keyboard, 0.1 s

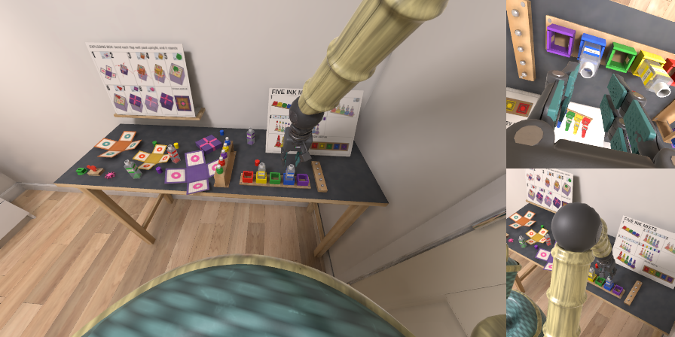R 143 438 465, 3 96 26, -100 0 10, 40. Camera 573, 0 73 69, 100 0 0

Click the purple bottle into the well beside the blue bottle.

> a11 r1 w19 k1 e2
